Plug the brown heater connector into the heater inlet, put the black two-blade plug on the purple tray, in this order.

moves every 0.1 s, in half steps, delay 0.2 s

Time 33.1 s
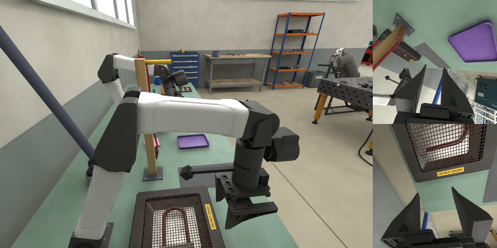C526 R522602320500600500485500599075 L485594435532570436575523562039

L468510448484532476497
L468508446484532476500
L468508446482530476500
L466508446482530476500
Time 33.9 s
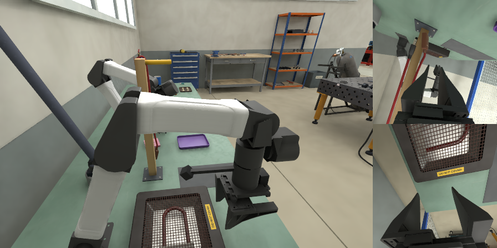C526 R522602320500600500485500599075 L473598416519544412597507524026

L490504484496510493500
hold
hold
L498500499
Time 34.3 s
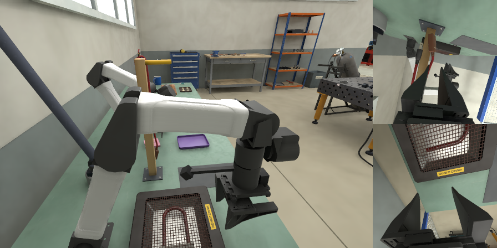C526 R522602320500600500486500599075 L470599411512538408599500513026

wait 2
L499504481
L500510465
L501512454498500499500
L501512450
L501514450
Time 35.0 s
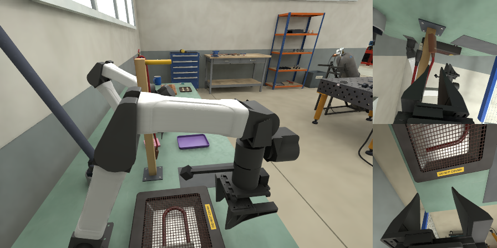C526 R522602320500600500486500599075 L469600408512538408599500512026

L500514452
L499510468
hold
hold
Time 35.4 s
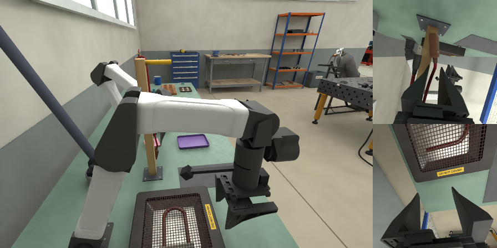C526 R522602320500600500486500599075 L469602400512537408599500512026

hold
L500500500499500502495
hold
L500500500500500500495
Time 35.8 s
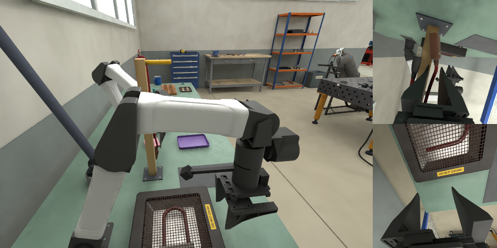C526 R522602320500600500484500599075 L469602397512537408599500512026

hold
L500500500500500500495
hold
L500500500500500500497
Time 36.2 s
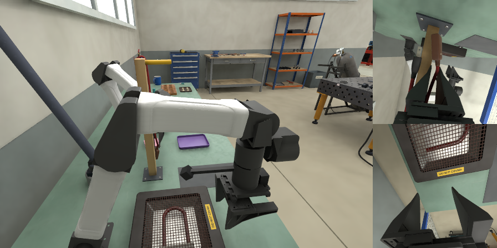C526 R522602320500600500485500599075 L469603397511537408599500512016

hold
L500500500500500500497
hold
hold
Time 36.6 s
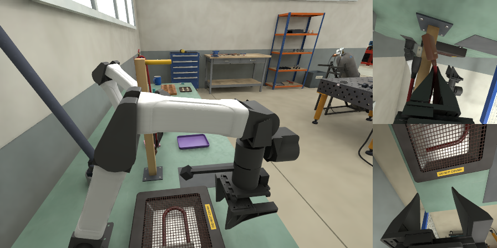C526 R522602320500600500485500599075 L469603397511537408599500512006

L500500500500500500504
hold
hold
R498494508502498492500
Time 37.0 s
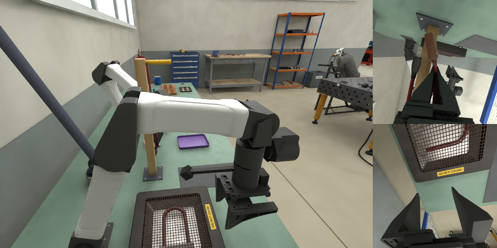C526 R522602320500600500484500599075 L469603397511537408599500512006

R492484520506498479500
R484474531510496467497
R480470538513496464500
R480470538514496462500 L510498501
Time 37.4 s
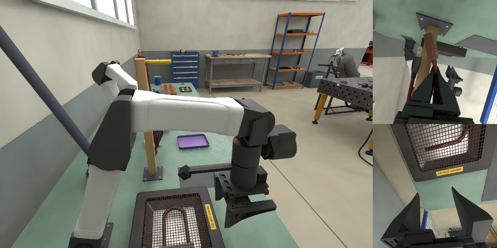C526 R522601322505600502487499599075 L469603397511537408599500512006

R480470538512496462500 L527494502
R480468538512494462497 L544486499
R481468540514494462500 L554478493
R482468538514496462500 L562472483
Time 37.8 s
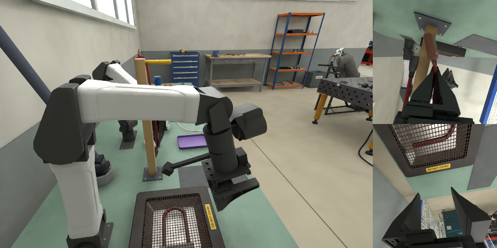C526 R518595329529595510483495598072 L471602398512537408599500513006

R483468537512496462500 L569464473
R483468537512496462497 L574456464
R481468536512496462500 L577452461
R480466538514496460500 L579452459
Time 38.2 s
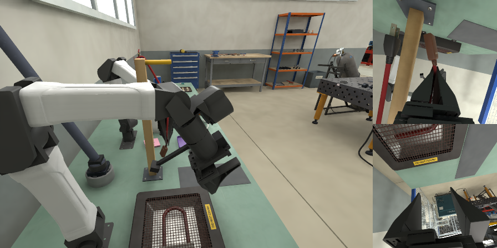C526 R515589336551584518478492597069 L482598395512537408599500512006

R480466540514496460500 L580452457
R477470547512496462496 L575454458
R474478559512496462500 L570458461
R470486572512494462497 L563462465
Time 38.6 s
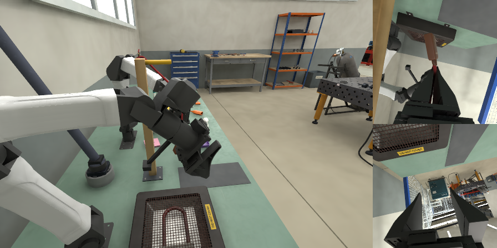C526 R512583343570567526473491596066 L497589387512537408599500512006

R467492582512494462500 L556464467
R466494586512496462500 L549470471
R465494588512496462500 L543478475
R476498578512496466497 L539482476
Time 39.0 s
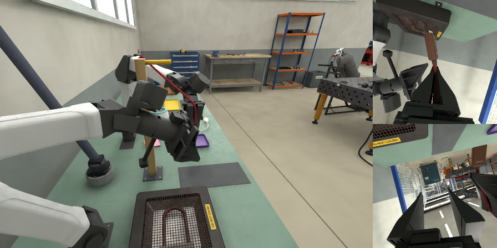C526 R507580356583546533467492594059 L509580380511536407599499512006

R498504562510498474500 L539484476
R522510544508498481500 L532490483
R540514533503498489500
R539512522502500492500 L511506499
